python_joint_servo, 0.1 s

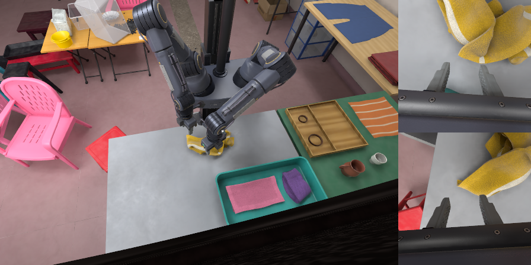R joints 16 18 6 133 -42 33 -89, 311 -263 105, 0 1 -100, 91 42 0, 49. L joints -29 70 25 70 -43 65 -87, 450 -163 104, 0 1 -100, -44 90 1, 49. Torso joints 507. Base. Camera 839 -317 951, -50 11 -86, 20 98 1
right.servo_j([0.276, 0.306, 0.099, 2.326, -0.736, 0.568, -1.547])
right.gripper.move(0.049)
left.servo_j([-0.504, 1.219, 0.429, 1.218, -0.752, 1.141, -1.510])
left.gripper.move(0.049)
torso.move(0.507)
base.move(0.000, 0.000, 0.000)

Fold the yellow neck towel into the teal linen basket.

right.servo_j([0.282, 0.308, 0.089, 2.340, -0.752, 0.556, -1.546])
left.servo_j([-0.507, 1.225, 0.433, 1.223, -0.756, 1.128, -1.518])
